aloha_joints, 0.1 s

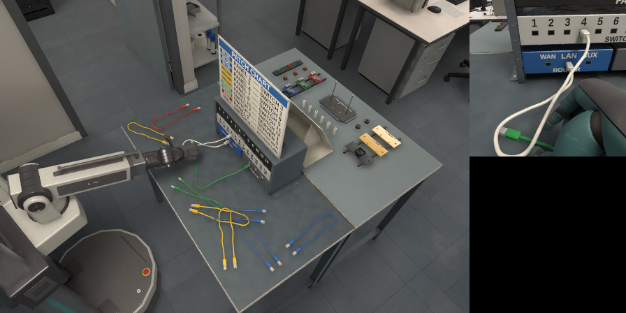R joints 21 77 35 35 -34 6, 686 -130 56, 35 50 -79, 82 -58 -1, 9, tips 15 28 122, 15 68 123, 6 36 87, -8 31 79, -18 32 70. Torso joints 704. Base. Camera 62 -990 1400, 44 40 -80, 67 -74 0
[0.361, 1.339, 0.035, 0.619, -0.594, 0.100, 0.10, 0.015, 0.028, 0.122, 0.015, 0.068, 0.123, 0.006, 0.036, 0.087, -0.008, 0.031, 0.079, -0.018, 0.032, 0.070, 0.704, 0.000, 0.000, 0.000]

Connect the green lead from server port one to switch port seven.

[0.341, 1.333, 0.042, 0.605, -0.578, 0.123, 0.10, 0.015, 0.028, 0.122, 0.015, 0.068, 0.123, 0.006, 0.036, 0.086, -0.008, 0.031, 0.078, -0.018, 0.032, 0.070, 0.704, 0.000, 0.000, 0.000]
